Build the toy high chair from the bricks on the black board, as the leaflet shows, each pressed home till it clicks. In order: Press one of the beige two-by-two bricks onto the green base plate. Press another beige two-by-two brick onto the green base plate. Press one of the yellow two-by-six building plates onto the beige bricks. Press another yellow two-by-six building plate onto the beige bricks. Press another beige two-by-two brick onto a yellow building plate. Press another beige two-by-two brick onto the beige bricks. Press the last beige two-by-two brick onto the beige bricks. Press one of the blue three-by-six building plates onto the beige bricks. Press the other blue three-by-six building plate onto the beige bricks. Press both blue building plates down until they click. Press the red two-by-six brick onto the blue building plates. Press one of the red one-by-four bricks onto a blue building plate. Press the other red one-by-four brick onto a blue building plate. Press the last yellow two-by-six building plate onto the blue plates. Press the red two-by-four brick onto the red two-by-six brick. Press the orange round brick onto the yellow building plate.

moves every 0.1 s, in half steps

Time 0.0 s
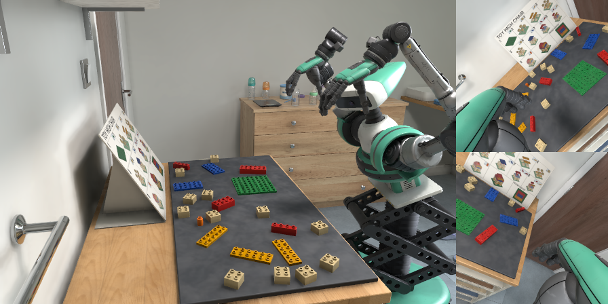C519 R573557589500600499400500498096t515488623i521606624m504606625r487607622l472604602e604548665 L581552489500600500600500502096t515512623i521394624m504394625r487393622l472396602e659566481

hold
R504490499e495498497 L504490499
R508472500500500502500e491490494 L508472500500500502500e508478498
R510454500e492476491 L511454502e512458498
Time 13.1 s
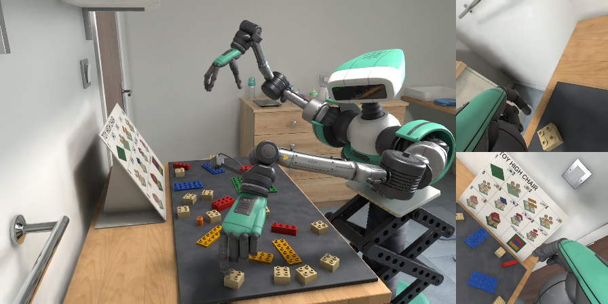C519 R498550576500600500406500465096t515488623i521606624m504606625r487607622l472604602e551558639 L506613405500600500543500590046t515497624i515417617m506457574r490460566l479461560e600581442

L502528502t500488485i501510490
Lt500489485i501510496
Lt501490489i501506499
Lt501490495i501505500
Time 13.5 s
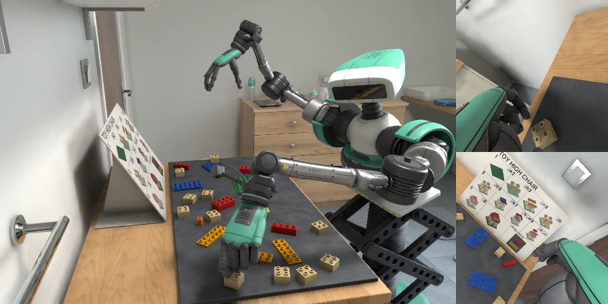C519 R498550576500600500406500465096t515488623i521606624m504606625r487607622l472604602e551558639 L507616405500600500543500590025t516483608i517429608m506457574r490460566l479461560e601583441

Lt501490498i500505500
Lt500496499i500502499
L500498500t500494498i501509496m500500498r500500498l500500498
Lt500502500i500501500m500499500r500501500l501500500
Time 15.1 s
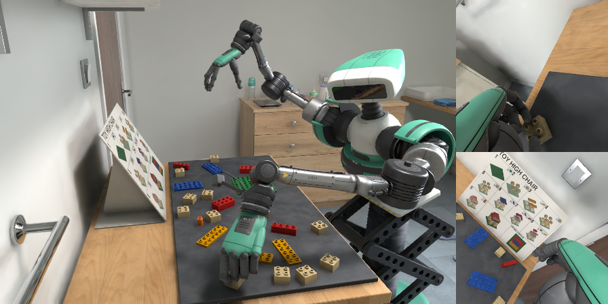C519 R498550576500600500406500465096t515488623i521606624m504606625r487607622l472604602e551558639 L506621405500600500543500590011t517472606i517434607m506457574r490460566l479461560e601585441

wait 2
Lt500495500i500504500
hold
Li500504501
Lt500500499i500501499
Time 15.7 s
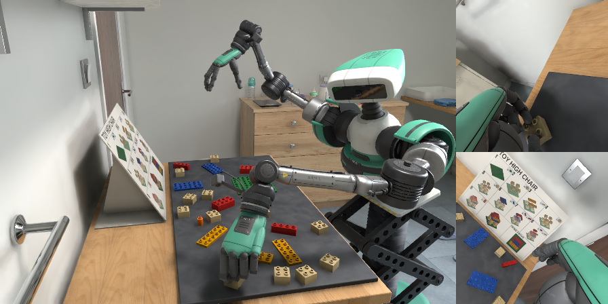C519 R498550577500600500406500465096t515488623i521606624m504606625r487607622l472604602e551558639 L506621405500600500543500590007t517469607i518436608m506457574r490460566l479461560e601585441

Lt501496497i501506497m500500498r500500498l500500498
Lt501492495i502509495m500500497r500500497l501500497
L501494504500502500500t501495498i501505498m500500497r500500497
L502484510t500496499i500503499m500500497r500500497l501499497
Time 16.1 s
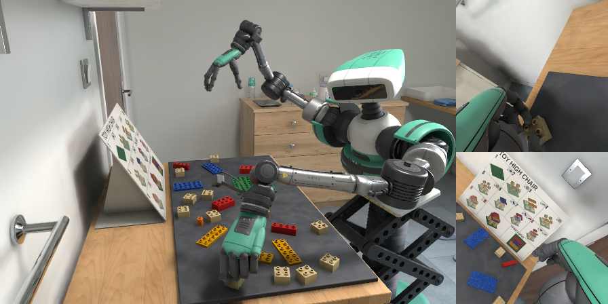C519 R498550576500600500406500465096t515488623i521606624m504606625r487607622l472604602e551558639 L506621405500600500543500590007t518469606i518437607m506457571r490460563l479461557e601585441

L504476528500508500500m500500497r500500497e511486492
L506474558500514500500t500495498i501505498m500500497r500500497l500500498e519486486
L509476590500522500500m500500497r500500497l500500498e527492482
L510480618502528500500e527496482
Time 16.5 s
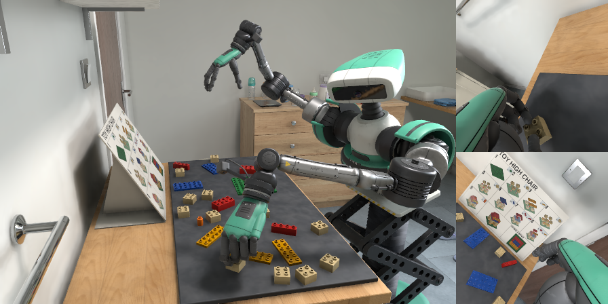C519 R498550576500600500406500465096t515488623i521606624m504606625r487607622l472604602e551558639 L507616415500600499551501586007t517469606i518437607m506457568r490460560l479460554e605583438

L514484634502532498500t501494497i501507497m500500497r500499497l500499498
L515490640502534498500t501492497i501508497m500500497l500499498
L513486640502536500500t501491496i502509496
L513490642502536500500t501490495m500499498r499499499l500499499e498498502
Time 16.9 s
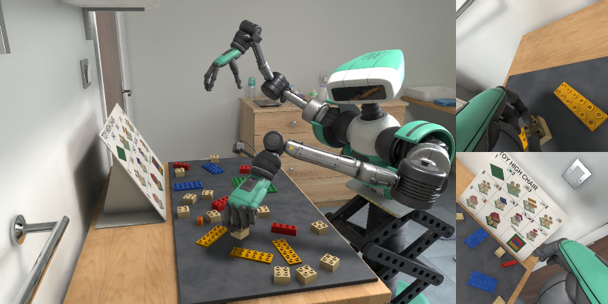C519 R498550576500600500406500465096t515488623i521606624m504606625r487607622l472604602e551559639 L510614439500600499567500574007t517469607i518438608m506457564r491459557l479459552e608583436

L513492642502536500500t501488495i502511495e488494509
L513494642502534500500t501488494i502511494m500499499r499499499e479494515
L513498642502534500500i502512494r500499499e473496518
L513498640502534500500t501489495i502510495e468496523
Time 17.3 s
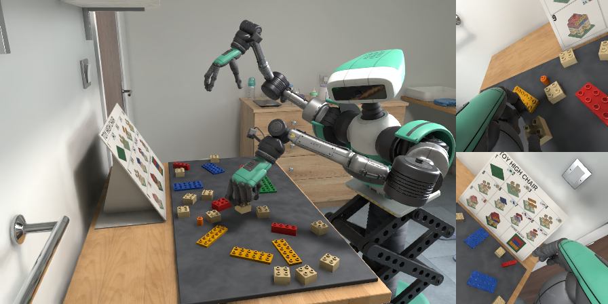C519 R498550576500600500406500465096t515488623i521606624m504606625r487607622l472604602e551559639 L513613472500600500585501553007t518469607i518438608m506455563r490458556l478458551e604582439

L513500640502536500500t501488494i502512494e463496528
L513498640502536500500t501487494
L514502636502534500500t501489495i502510495
L513506630502532500500t500493497i501507497r500499499
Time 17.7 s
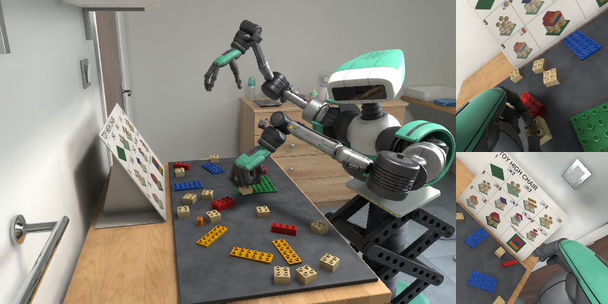C519 R498550576500600500406500465096t515488623i521606624m504606625r487607622l472604602e551559639 L515613500500600500595500530007t517469607i518438608m506455563r490457556l478458551e596581445

L510512608500526500500t500494497i501506497e463500538
L508518576500518500500e475500528
L505516542502510500500
L503510516
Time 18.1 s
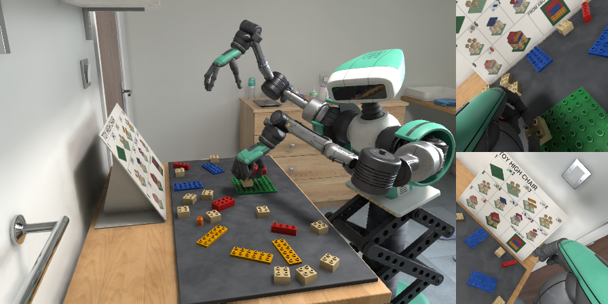C519 R498550577500600500406500465096t515488623i521606624m504606625r487607622l472604602e551558639 L517616516500600500598500517007t517469607i518438608m506455563r490457555l478458551e590582451

hold
hold
hold
L496502499498502502500
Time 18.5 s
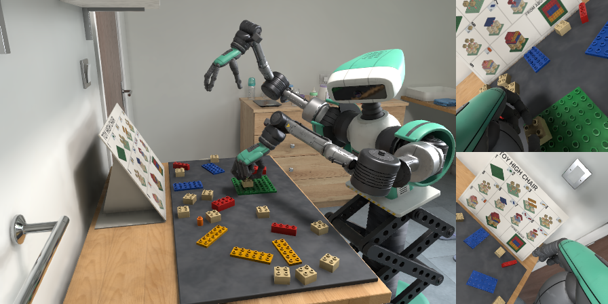C519 R498550576500600500406500465096t515488623i521606624m504606625r487607622l472604602e551558639 L517616517500600501599500516007t517469607i518438608m506455563r490457555l478458551e590582451

L493504497
L493506495
L497504496
L500504500
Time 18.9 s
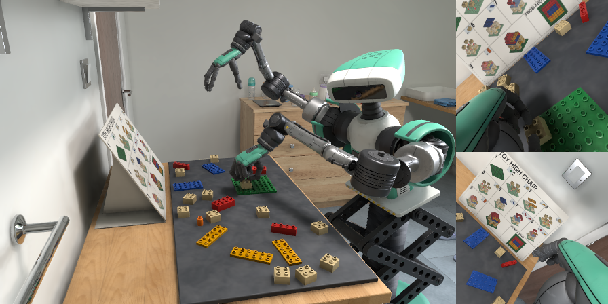C519 R498550576500600500406500465096t515488623i521606624m504606625r487607622l472604602e551558639 L516617517499600500599501516007t517469607i518438608m506455563r490457555l478458551e590583451

L502504502
L500504502
L500506500
L500516500499500496500
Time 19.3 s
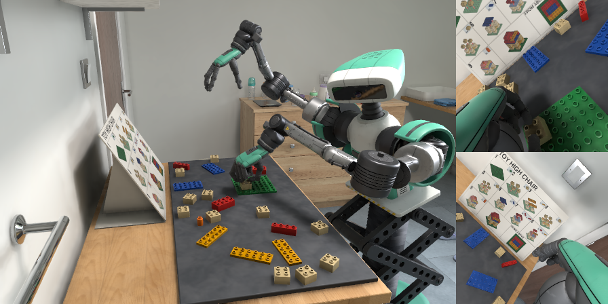C519 R498550576500600500406500465096t515488623i521606624m504606625r487607622l472604602e551558639 L516619517499600500599501516007t517469607i518438608m506455563r490457555l478458551e590583451

L500524498500500492500
L500532498502500489500t500493497i501507497
L500536498t501492497i502508497
L502536500497500507500t501490496i502509497
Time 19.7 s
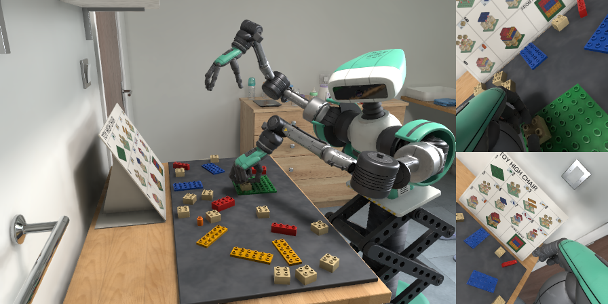C519 R498550577500600500406500465096t515488623i521606624m504606625r487607622l472604602e551558639 L516620517503600501599497516008t517469606i518437606m506455563r490457555l478458551e590584452

L504536499493500518500t501489496i502511497
L502536500497500507500t501488496i502512496
L498532498501500487500i502514496
L496518499501500485500
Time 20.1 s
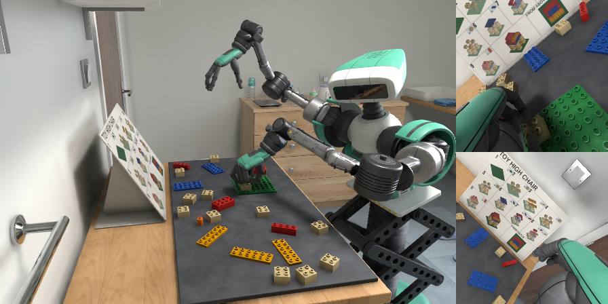C519 R499550577500600500406500465096t515488623i521606624m504606625r487607622l472604602e551559639 L516620517496600500599503516008t518468604i518436606m506455563r490457555l478458551e591585451

L498504500e497490505
L500502500498500498500
hold
hold
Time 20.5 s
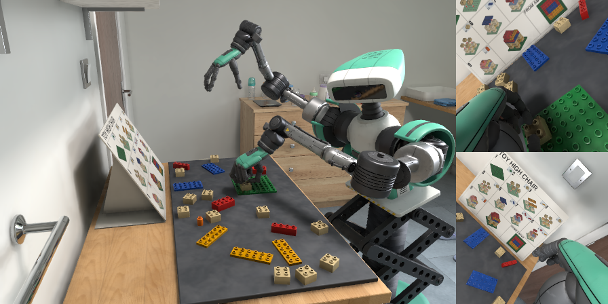C519 R498550577500600500406500465096t515488623i521606624m504606625r487607622l472604602e551558639 L516620517499600500599501516008t518469606i518438608m506455563r490457555l478458551e590583451

hold
L500502500t501490496i501509496
L502498500t500497499i500503499
L502488498t500501500i500499500
L504476489t500502500
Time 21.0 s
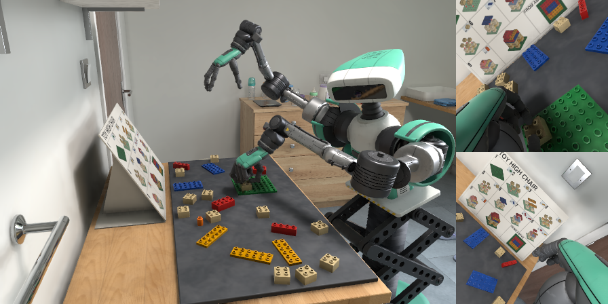C519 R498550577500600500406500465096t515488623i521606624m504606625r487607622l472604602e551558639 L516619517499600499599501516008t517469607i518438608m506455563r490457555l478458551e590583451

L511468463500496500500t500503500i500497500
L519470433500494500500t500502500i500497500m500501502r500501502l500501501
L526478399500490500500m500501506r500502504
L532484377500490500500m500502507r500503505l501502505e576500435
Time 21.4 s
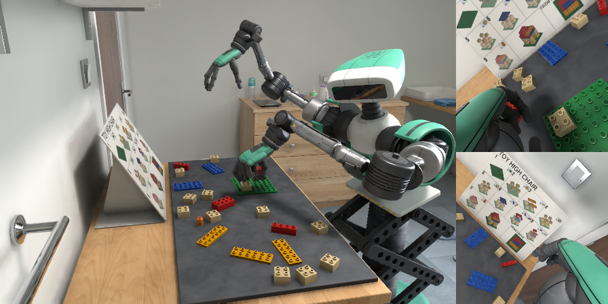C519 R498550577500600500406500465096t515488623i521606624m504606625r487607622l472604602e551558639 L519613504499600499598501520011t517472607i518435608m506456565r490458557l478459552e597582444

L535492366502488498500i499500500m500501507r500501506l501501504e589502435
L535494364500488500500m500500505r500501504e592506442
L535498366500488500500m500499504l500500502e590508453
L535500366500488498500r500500502
